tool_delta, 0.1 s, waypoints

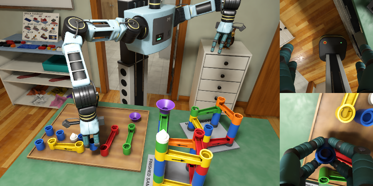R -179 575 512, 0 100 0, -19 0 98, 4, tips 20 -9 129, 19 11 130, -19 7 129, -19 -10 130. L 435 355 987, 0 100 0, -64 0 -77, 112, tips 19 66 131, 19 -66 131, -19 -66 131, -19 66 131. Base. Camera 661, 0 55 83, 100 -1 0

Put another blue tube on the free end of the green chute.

R406512460500500500496t499508496i500484493m500488493r500515493 L500499500500500500500 B500500500
